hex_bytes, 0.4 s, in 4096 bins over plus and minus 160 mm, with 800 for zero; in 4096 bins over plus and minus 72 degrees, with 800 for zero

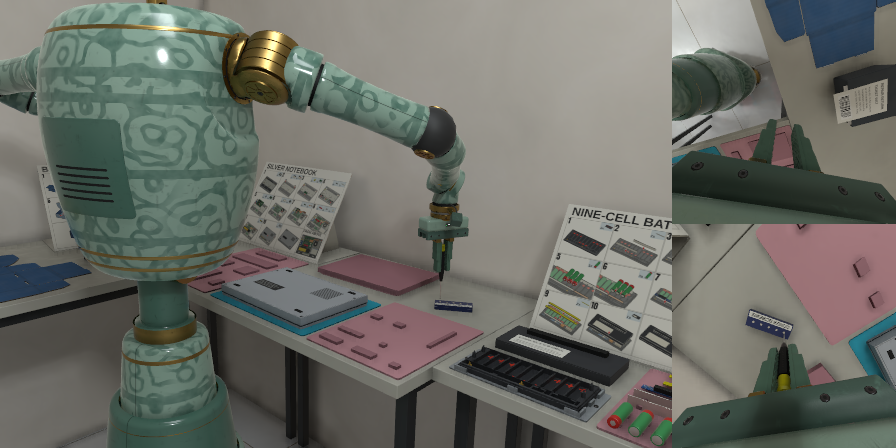R 258 401 1307, 1 100 0, -93 1 -36, 14. L -585 307 1503, 0 100 1, -25 -1 97, 22. Base. Camera 506, 0 22 97, 100 -1 0

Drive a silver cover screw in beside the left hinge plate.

8047F98427FA80D800FEF800800800800800800CC4800800800
